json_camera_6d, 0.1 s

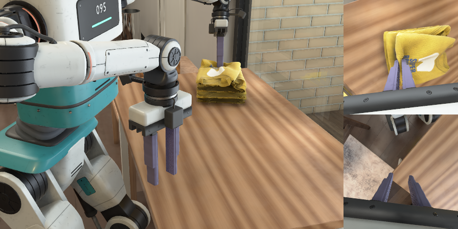R -20 121 902, 1 90 43, 70 -31 64, 43. L 190 -197 1705, -1 100 4, -5 4 -100, 7. Base. Camera 638, 0 -90 -43
{"right": {"position": [-0.020, 0.121, 0.902], "rotation": [-0.716, -0.297, 0.632, 0.698, -0.311, 0.644], "gripper": 0.043}, "left": {"position": [0.190, -0.197, 1.705], "rotation": [0.999, 0.012, -0.051, -0.052, 0.039, -0.998], "gripper": 0.007}, "base": [0.000, 0.000, 0.000]}

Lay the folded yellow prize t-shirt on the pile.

{"right": {"position": [-0.019, 0.121, 0.902], "rotation": [-0.716, -0.297, 0.632, 0.698, -0.311, 0.645], "gripper": 0.043}, "left": {"position": [0.189, -0.196, 1.707], "rotation": [0.999, 0.012, -0.052, -0.052, 0.044, -0.998], "gripper": 0.005}, "base": [0.000, 0.000, 0.000]}
